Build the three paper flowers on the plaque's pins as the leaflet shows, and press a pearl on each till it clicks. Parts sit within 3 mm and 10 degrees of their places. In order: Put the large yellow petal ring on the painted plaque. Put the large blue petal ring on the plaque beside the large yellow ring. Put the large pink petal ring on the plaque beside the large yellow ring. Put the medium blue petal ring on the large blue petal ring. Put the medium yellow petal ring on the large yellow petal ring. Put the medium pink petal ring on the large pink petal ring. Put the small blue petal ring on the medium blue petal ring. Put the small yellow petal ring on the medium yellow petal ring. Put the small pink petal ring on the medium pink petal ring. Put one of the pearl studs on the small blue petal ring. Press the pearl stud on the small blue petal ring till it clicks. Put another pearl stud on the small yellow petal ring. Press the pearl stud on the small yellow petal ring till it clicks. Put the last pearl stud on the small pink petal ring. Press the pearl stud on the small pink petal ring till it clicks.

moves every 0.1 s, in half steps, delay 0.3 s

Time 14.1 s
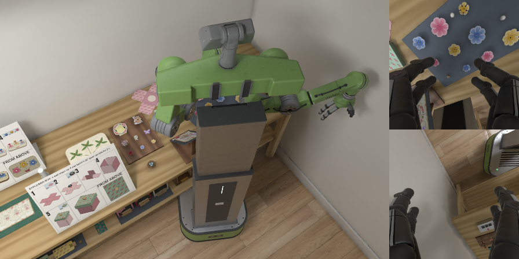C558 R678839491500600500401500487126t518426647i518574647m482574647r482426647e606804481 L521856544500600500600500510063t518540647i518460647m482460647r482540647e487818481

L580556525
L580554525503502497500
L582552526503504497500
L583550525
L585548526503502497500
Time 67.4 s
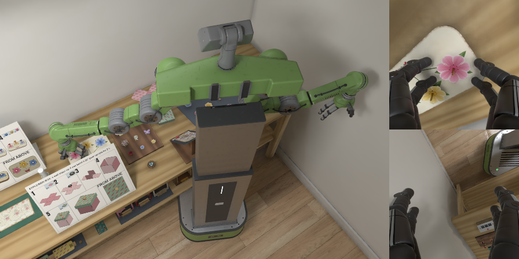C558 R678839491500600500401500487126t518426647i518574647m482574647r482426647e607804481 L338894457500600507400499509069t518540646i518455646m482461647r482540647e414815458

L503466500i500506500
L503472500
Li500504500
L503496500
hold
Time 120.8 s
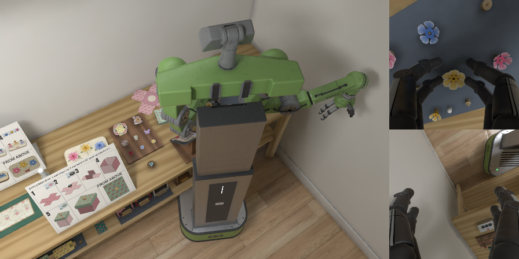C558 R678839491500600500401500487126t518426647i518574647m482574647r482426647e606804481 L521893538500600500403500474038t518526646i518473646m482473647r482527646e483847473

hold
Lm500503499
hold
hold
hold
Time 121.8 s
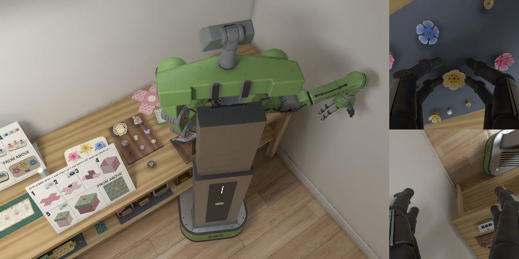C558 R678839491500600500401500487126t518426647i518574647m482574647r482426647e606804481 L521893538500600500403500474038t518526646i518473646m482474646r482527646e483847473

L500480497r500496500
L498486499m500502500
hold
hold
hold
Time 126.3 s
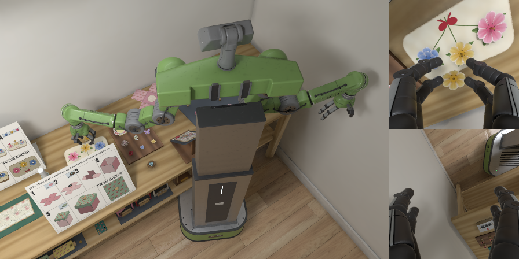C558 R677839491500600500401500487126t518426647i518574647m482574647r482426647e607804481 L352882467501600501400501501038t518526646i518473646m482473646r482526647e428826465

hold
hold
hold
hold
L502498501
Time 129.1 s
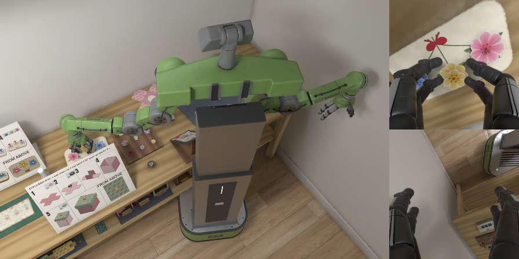C558 R678839491500600500401500487126t518426647i518574647m482574647r482426647e607804481 L350891462500600500400500502038t518526646i518473646m482473647r482527647e427827463

hold
hold
hold
Lt500503500i500497500m500500499r500500499
L501498498t500509500i500492500m500493499r500507499
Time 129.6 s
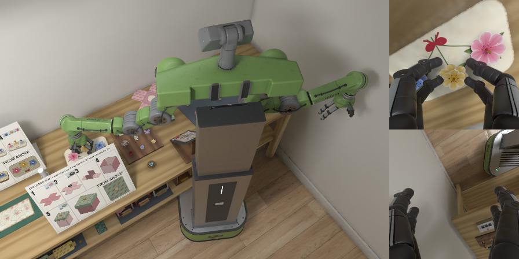C558 R678839491500600500401500487126t518426647i518574647m482574647r482426647e607804481 L350891462500600500400500501038t518526646i518473646m482474647r482527646e427827463

Lt500510500i500491500m500490499r500510499
Lm500490500r500510500
Lm500494501r500506501
Lm500498501r500502501
L500496500
L503476503
L511456509500502500500
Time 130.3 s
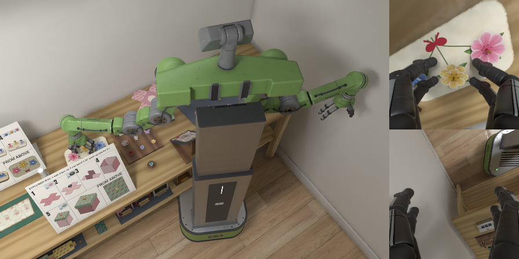C558 R678839491500600500401500487126t518426647i518574647m482574647r482426647e607804481 L350891462500600500400500501056t518536646i518464646m482463647r482537646e427827463

L534450534500504500500
L560456560500506500500
L576468578498506499500
L578476585500506497500
L575484588500506497500
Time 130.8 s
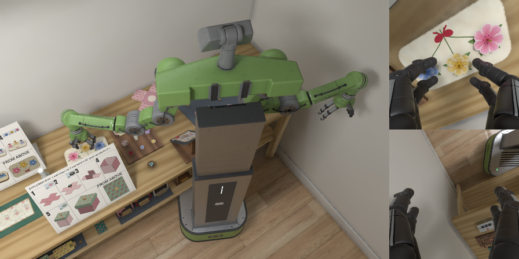C558 R677839491501600500401501487126t518426647i518574647m482574647r482426647e606804481 L357882469499600500400499504057t518537646i518464646m482463647r482537647e434829466

L572486588501506498500
L572488588501506498500
L574488590501506498500
L575488588500506497500
L575486588500506497500
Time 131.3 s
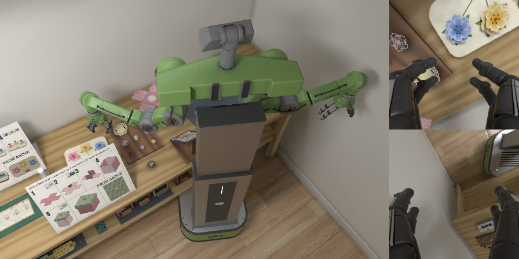C558 R678839491501600500401501487126t518426647i518574647m482574647r482426647e606804481 L376877491499600500400499509057t518537646i518464646m482463647r482537647e449833472

L575486588503506497500
L578488585503506497500
L580488582501506498500
L583488579501506498500
L588488576501506498500
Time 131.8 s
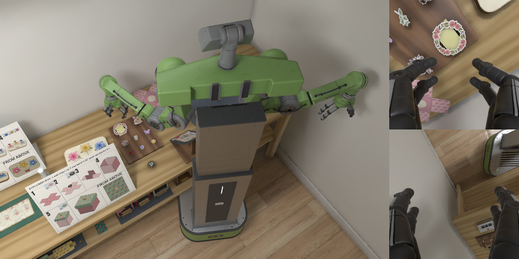C558 R678839491500600500401500487126t518426647i518574647m482574647r482426647e606804481 L396873515499600500401499514057t518537646i518464646m482463647r482537647e459834476

L592490571500506497500
L595490563500506497500
L598490558501506498500
L603492551501506498500
L606496544501506498500
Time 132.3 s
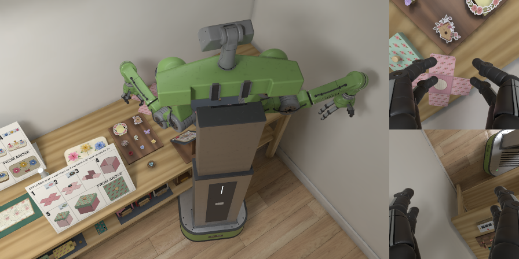C558 R678839491500600500401500487126t518426647i518574647m482574647r482426647e606804481 L420870534499600499402499520057t518537646i518464646m482463647r482537647e466834478

L610498537501506498500
L611500529
L613502523501506496500
L614506516501506496500
L614508509500506497500
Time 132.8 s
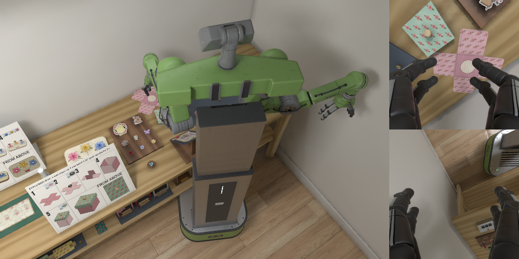C558 R678839491500600500401500487126t518426647i518574647m482574647r482426647e606804481 L448869545498600500403499524057t518537646i518464646m482463647r482537647e473834478

L616510505500506497500
L614510501500506497500
L613512498501506498500
L614514493501506498500
L614516491500506497500
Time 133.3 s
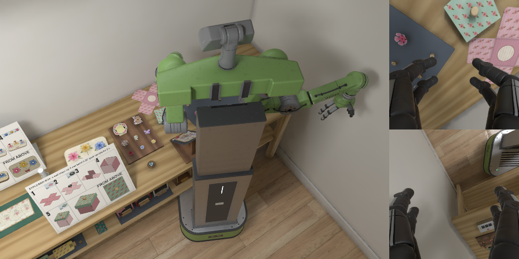C558 R678839491500600500401500487126t518426647i518574647m482574647r482426647e606804481 L478871548499600500404499529057t518537646i518464646m482463647r482537647e478836476

L612518487500506497500
L612520484500506497500
L612522481500506497500
L612522481500506497500
L609524478500506497500
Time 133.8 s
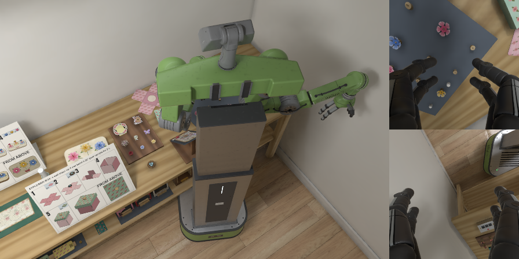C558 R678839491500600500401500487126t518426647i518574647m482574647r482426647e606804481 L508875545499600500406499534057t518537646i518464646m482463647r482537647e483840478

L608528476500506497500
L607532474500506497500
L600534476500506497500
L576532480
L551530485503502497500
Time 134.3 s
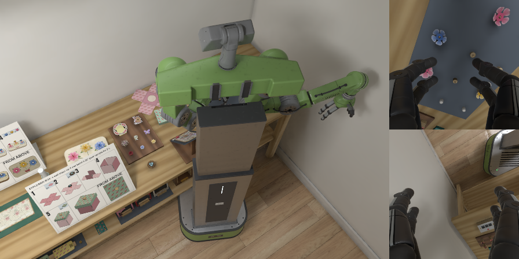C558 R678839491500600500401500487126t518426647i518574647m482574647r482426647e606804481 L537882540499600499408499539057t518537646i518464646m482463647r482537647e492842482

L526518490503502497500
L507506495
hold
Le497478500
hold
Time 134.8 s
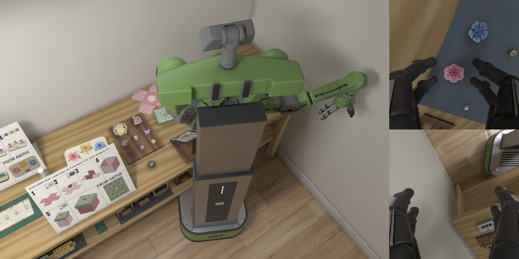C558 R678839491500600500401500487126t518426647i518574647m482574647r482426647e606804481 L550888537500600500409500541057t518537646i518464646m482463647r482537647e497842483

Le501476498
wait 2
L498512499t500495500i500504500m500505500r500495500
L500526500
L500528497t500499500i500502500m500502500r500498500
L500520497t500499500i500502500m500502500r500498500
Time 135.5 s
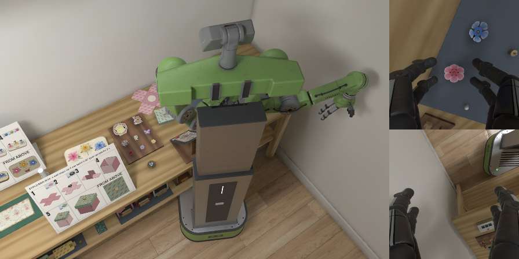C558 R678839491500600500401500487126t518426647i518574647m482574647r482426647e606804481 L549889537500600500409500541056t518536646i518464646m482464647r482536647e496843483

L498510499t500499500m500502500r500498500
hold
Li500501500
Lm500500499
Lm500499500
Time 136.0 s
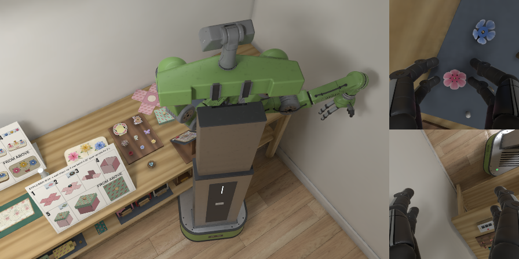C558 R678839491500600500401500487126t518426647i518574647m482574647r482426647e606804481 L550894537500600500409500541048t518532647i518468646m482469647r482532647e496843482

Lm500499500
L497498497
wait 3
L497500497t500495500i500505500m500505500r500495500
hold
hold
Lt500499500
Lt500499500
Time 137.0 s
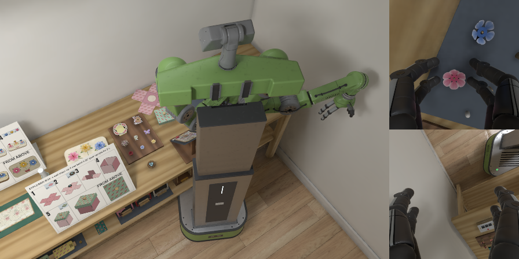C558 R678839491500600500401500487126t518426647i518574647m482574647r482426647e606804481 L549894537500600500409500541044t518530647i518470646m482470647r482529647e496843482

Lm500501500
hold
Lm500502500
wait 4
L498498499r500498500
L498494499
L498488499
L498484499r500498499
L498482499
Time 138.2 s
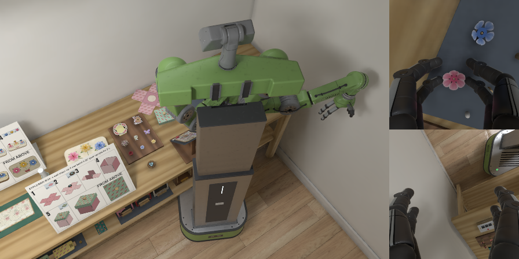C558 R678839491500600500401500487126t518426647i518574647m482574647r482426647e606804481 L549894537500600500409500541038t518526646i518473646m482473647r482527647e496843482

L498480499m500502499
L498484499
L498492499
Lm500502500
hold
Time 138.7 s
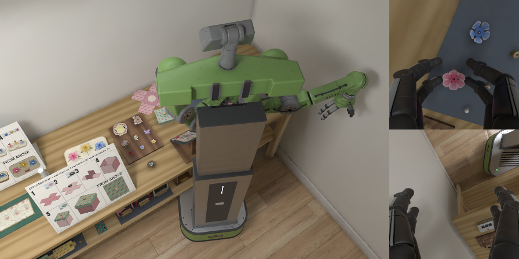C558 R678839491500600500401500487126t518426647i518574647m482574647r482426647e606804481 L549889537500600500409500541038t518526646i518473646m482473647r482527646e496843483

hold
L487480500r500498500
L472460503500498500500m500503500
L443456510
L413464517499496502500
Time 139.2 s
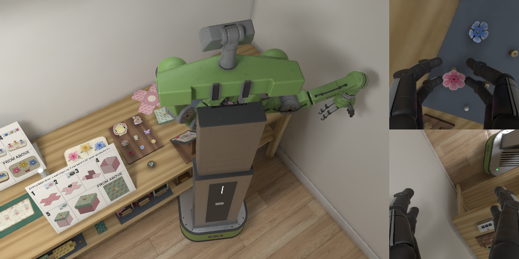C558 R678839491500600500401500487126t518426647i518574647m482574647r482426647e606804481 L549889537500600500409500542038t518526646i518473646m482473647r482527646e496843483

L397474521499494502500
L391482522500494500500m500502499
L388490522499496502500
L388494522500496503500
L390498520500494503500
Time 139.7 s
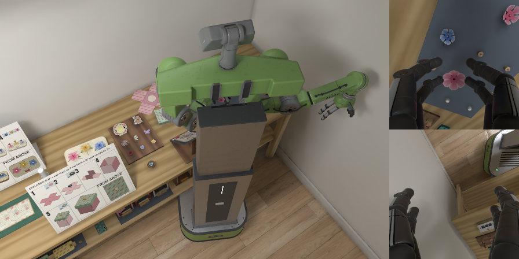C558 R678839491500600500401500487126t518426647i518574647m482574647r482426647e606804481 L530879541501600500408501538038t518526646i518473646m482474647r482527647e488843480

L388500519500494503500
L387502518499494502500r500497499
L385502516500494500500
L385502514502494501500
L386502509r500497500
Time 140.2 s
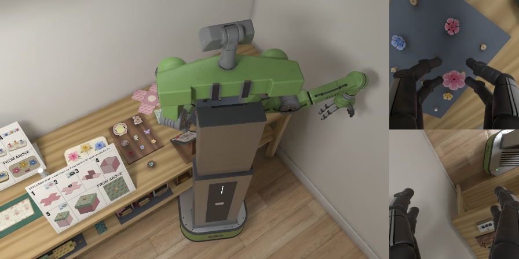C558 R678839491500600500401500487126t518426647i518574647m482574647r482426647e606804481 L501878547501600500406501534038t518526646i518473646m482474647r482527647e481842477

L387504505500496503500
L387504502500494503500
L385502498500494503500
L386500491500494503500
L385500482
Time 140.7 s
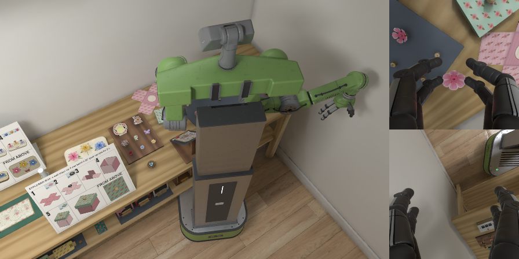C558 R678839491500600500401500487126t518426647i518574647m482574647r482426647e607804481 L472879550501600500405501530038t518526646i518473646m482473647r482527647e476841478

L388500475500496503500
L390500466500494503500
L391498462500494503500
L395498454499494502500
L398496447499494502500
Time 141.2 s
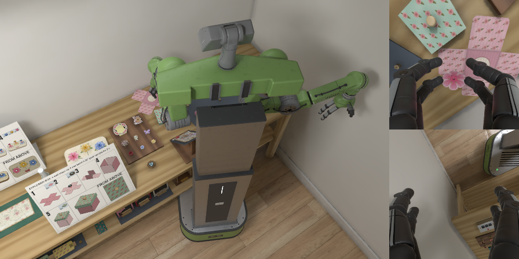C558 R678839491500600500401500487126t518426647i518574647m482574647r482426647e607804481 L443879546501600500403501525038t518526646i518473646m482473647r482527647e471840479

L401496441
L405496437500496503500
L408498432499494502500r500498499
L411496429499494502500
L413496426499494502500
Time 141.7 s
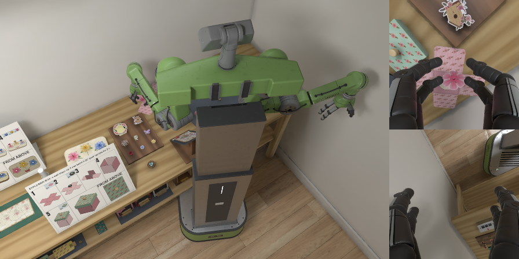C558 R678839491500600500401500487126t518426647i518574647m482574647r482426647e607804481 L417879534501600500402501521038t518526646i518473646m482473647r482527647e464839478

L415496424
L417496421499496502500
L419496420499494502500
L421498419499494502500
L423498418499494502500
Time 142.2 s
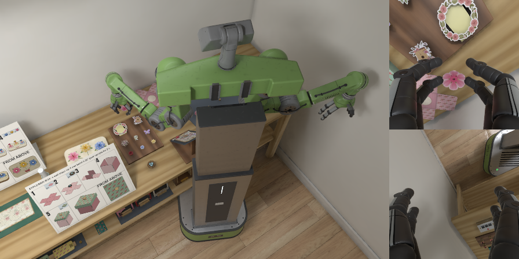C558 R678839491500600500401500487126t518426647i518574647m482574647r482426647e607804481 L394878515501600500401501516038t518526646i518473646m482473647r482527646e455836477

L424498416
L425498418500496503500
L427500416500494503500
L427500416499494502500
L428500414499494502500
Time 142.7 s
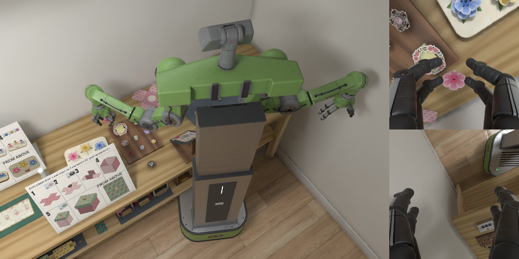C558 R678839491500600500401500487126t518426647i518574647m482574647r482426647e607804481 L373877494501600500401501512038t518526646i518473646m482473647r482527646e443833473

L428502414499494502500m500503500r500497500
L428504414
L430506416499496502500
L431510417500494503500
L434514422500494503500m500503499e443448466
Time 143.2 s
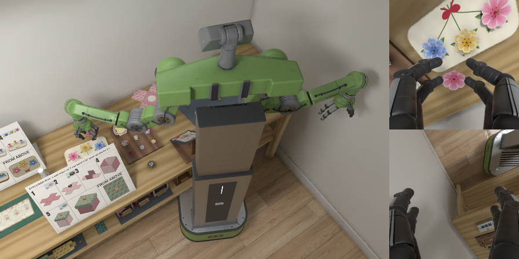C558 R678839491500600500401500487126t518426647i518574647m482574647r482426647e607804481 L354878472501600500400501507038t518526646i518473646m482473647r482527647e427826466

L449518439e453454472
L466520459497498503500e468468482
L485514480r500497499
L495502496500498503500
hold
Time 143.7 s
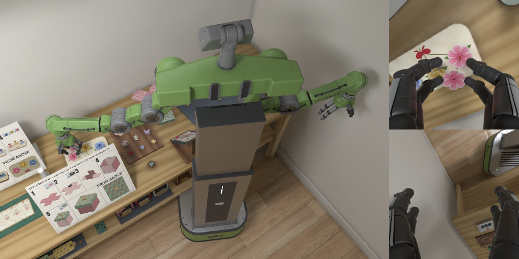C558 R677839491500600500401500487126t518426647i518574647m482574647r482426647e607804481 L338882453501600501400501503037t518526646i518473646m482474647r482527647e413814458

hold
hold
hold
hold
L502500501
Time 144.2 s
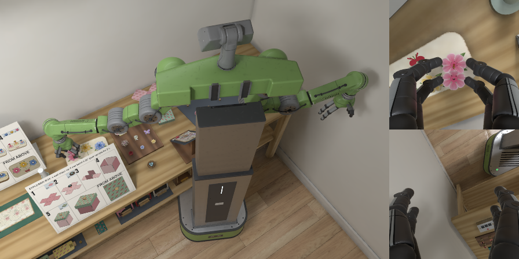C558 R678839491500600500401500487126t518426647i518574647m482574647r482426647e607804481 L337883451500600500400500502037t518526646i518473646m482473647r482527647e413814458

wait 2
L503498500
hold
L501502496
L500506487
L501512483
L501516486m500502499
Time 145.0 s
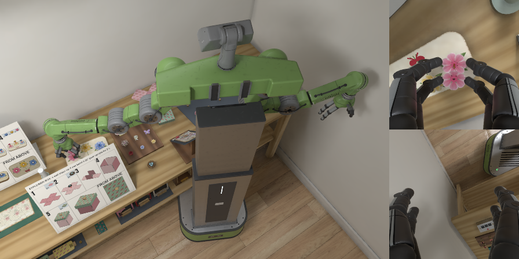C558 R677839491500600500401500487126t518426647i518574647m482574647r482426647e607804481 L337884451500600500400500502037t518526646i518473646m482473647r482527647e413814458

L501512493
L501506498r500498499
L502504501
L502502501
L502502501
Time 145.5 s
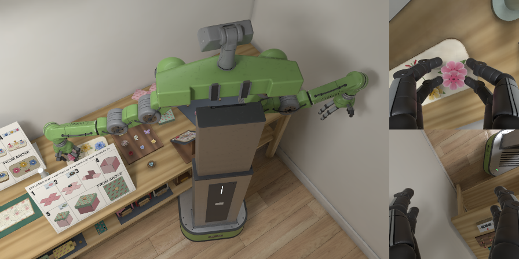C558 R677839491500600500401500487126t518426647i518574647m482574647r482426647e607804481 L337887448500600500400500502037t518526646i518473646m482473646r482526646e412814457

Lm500503500
L501502498
L501502498
L503504500r500498500
L502504501
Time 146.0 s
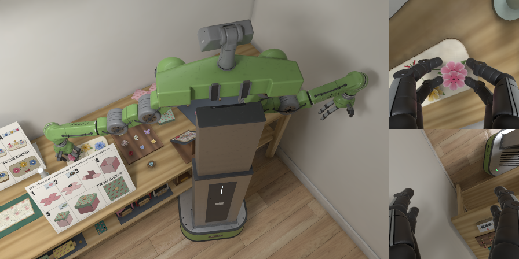C558 R677839491500600500401500487126t518426647i518574647m482574647r482426647e607804481 L337888448500600500400500502037t518526646i518473646m482473646r482527646e412814457

L502508501
L500512500r500497500
L501512498
hold
hold
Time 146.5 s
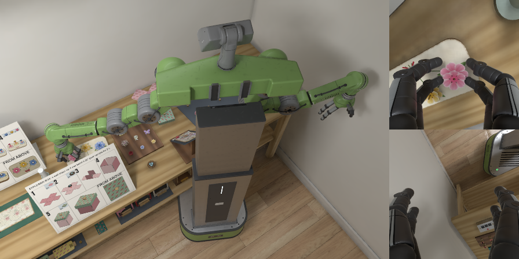C558 R677839491500600500401500487126t518426647i518574647m482574647r482426647e607804481 L337890449500600500400500502037t518526646i518473646m482474647r482527647e412814457

hold
hold
hold
Lt500506500i500495500m500496499r500503499
Lm500495499
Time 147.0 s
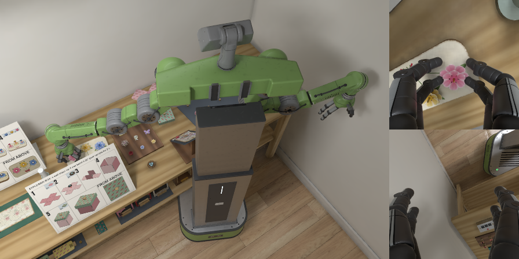C558 R677839491500600500401500487126t518426647i518574647m482574647r482426647e607804481 L337891448500600500400500502037t518526646i518473646m482474647r482527647e412814456

Lm500495500r500504500
Lt500501500r500503500
L502486501
L505464504
L519450521
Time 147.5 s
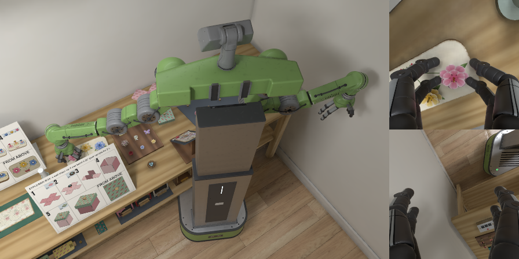C558 R677839491500600500401500487126t518426647i518574647m482574647r482426647e607804481 L337891448500600500400500502048t518532647i518468646m482469646r482530646e412814456

L543450549
L562462572
L570476584
L574488590
L574496590500498497500
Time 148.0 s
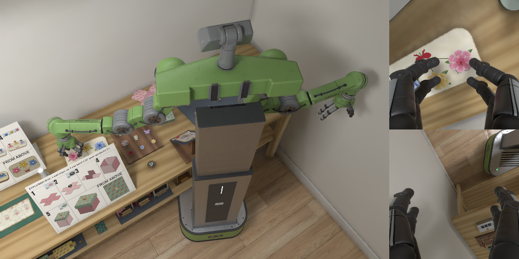C558 R677839491501600500401501487126t518426647i518574647m482574647r482426647e606804481 L344881457499600500400499502048t518532647i518468646m482468646r482531646e421821461

L573500591
L573500591
L573500591
L574498590
L574498590501498498500
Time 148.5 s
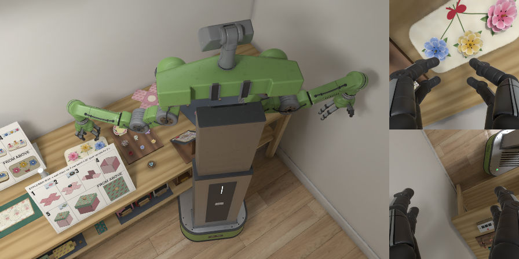C558 R678839491501600500401501487126t518426647i518574647m482574647r482426647e606804481 L363879481499600500400499501048t518532647i518468646m482468646r482531646e438830470

L575498588
L575498588
L576498587
L578496585
L579494581501498498500
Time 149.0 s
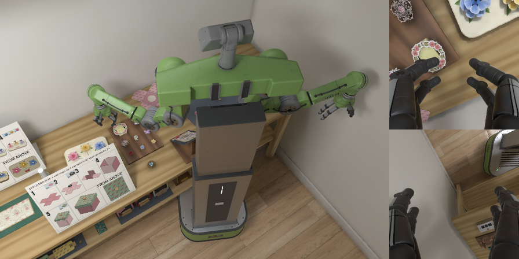C558 R678839491500600500401500487126t518426647i518574647m482574647r482426647e606804481 L383879504499600500400499500048t518532647i518468646m482468646r482531646e452834475

L581494578
L585494576
L589492571
L592490568
L594490562501498498500
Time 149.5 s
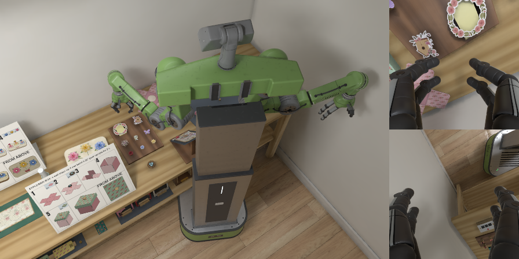C558 R678839491500600500401500487126t518426647i518574647m482574647r482426647e606804481 L404877525499600500400499499048t518532647i518468646m482468646r482531646e461836478

L599490556
L601490547
L605492540
L608492532
L610492524
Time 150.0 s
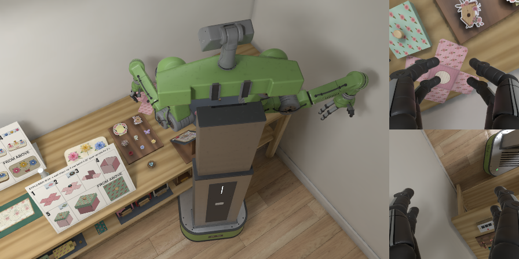C558 R678839491500600500401500487126t518426647i518574647m482574647r482426647e606804481 L429875541499600500400499498048t518532647i518468646m482468646r482531646e468837479

L612494515500498497500
L614498506
L613500498
L613502489
L613504482
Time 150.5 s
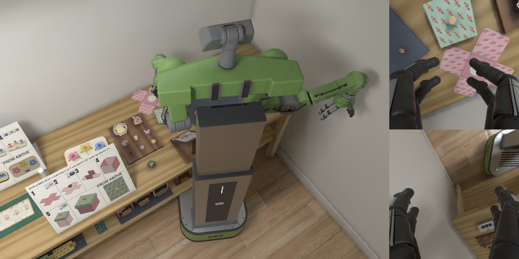C558 R678839491500600500401500487126t518426647i518574647m482574647r482426647e606804481 L459873547499600499400499497048t518532647i518468646m482468646r482531646e475837477

L610506477501498498500
L610508471
L608512467
L607516462
L604516459
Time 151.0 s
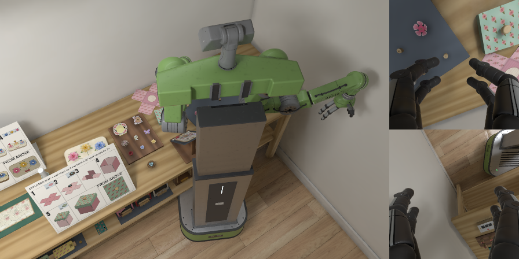C558 R678839491500600500401500487126t518426647i518574647m482574647r482426647e606804481 L489874542498600500400498496048t518532647i518468646m482468646r482531646e479840471

L602520455500498497500
L601524454
L598528451
L595532451
L580536457
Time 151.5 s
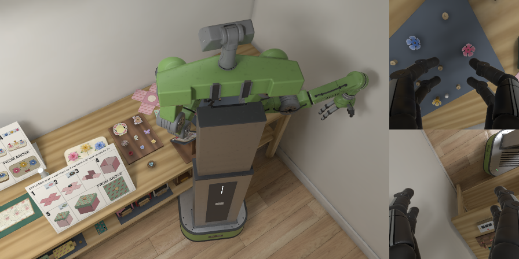C558 R678839491500600500401500487126t518426647i518574647m482574647r482426647e606804481 L516879532498600500400498496048t518532647i518468646m482468646r482531646e481844469

L555536468
L529528480
L510514490
L501502496500498497500
L498498499
